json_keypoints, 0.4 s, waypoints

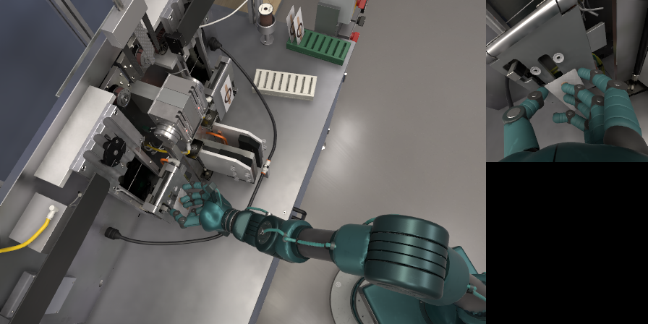R 532 569 104, 68 65 -35, 50 -75 -42, 24, tips 0 -42 144, 35 25 147, 12 -1 140, -12 1 141, -35 -17 119. Camera 227 425 1035, 35 -4 -94, -37 -92 -10
{"arm": {"points": [450.6, 490.9, 145.6, 520.9, 585.1, 113.0, 543.0, 552.0, 94.5], "thumb": [0.0, -42.0, 144.2], "index": [34.5, 24.6, 146.8], "middle": [11.5, -1.0, 139.9], "ring": [-11.5, 1.0, 141.4], "little": [-34.5, -16.9, 119.4]}}

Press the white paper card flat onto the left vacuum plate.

{"arm": {"points": [445.2, 484.5, 148.1, 512.7, 577.2, 106.9, 534.0, 544.1, 89.6], "thumb": [0.0, -41.7, 144.3], "index": [34.5, 24.3, 146.8], "middle": [11.5, -1.1, 139.9], "ring": [-11.5, 1.1, 141.3], "little": [-34.5, -16.8, 119.3]}}
